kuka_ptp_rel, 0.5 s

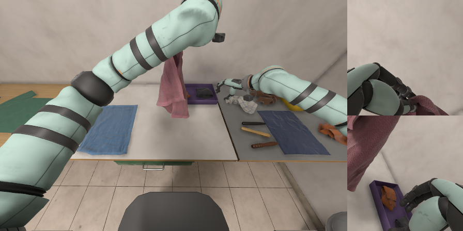R joints 54 72 -44 103 93 -51 20, 552 -236 1084, 21 15 -97, 78 57 26, 37, tips 13 14 104, 18 64 105, 3 64 105. L joints 93 17 -44 89 69 -147 125, 560 -11 1301, 53 15 -84, -80 -23 -55, 0, tips 11 -32 105, 18 -44 106, 3 -45 106. Torso joints 312. Base. Head 0 45. Camera 106 -2 1439, 66 0 -75, 0 -100 0

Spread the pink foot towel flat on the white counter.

R: GRIP(37.5)
L: PTP_REL {A1 -0.90, A2 0.56, A3 -0.62, A4 0.61, A5 -0.93, A6 1.18, A7 -0.34}
L: GRIP(0.0)
